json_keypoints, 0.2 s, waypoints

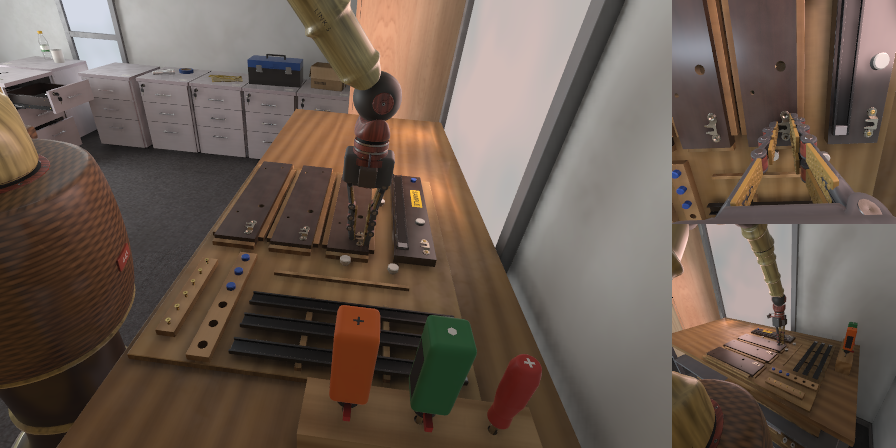R 678 -12 55, -1 0 -100, 96 -27 -1, 18. Base. Camera 494 -615 487, 18 81 -55, 98 -17 6
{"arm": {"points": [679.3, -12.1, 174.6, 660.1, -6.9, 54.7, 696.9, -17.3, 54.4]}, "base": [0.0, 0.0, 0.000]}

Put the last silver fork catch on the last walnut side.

{"arm": {"points": [678.4, -12.6, 172.6, 655.2, -6.0, 52.5, 701.8, -19.2, 52.6]}}
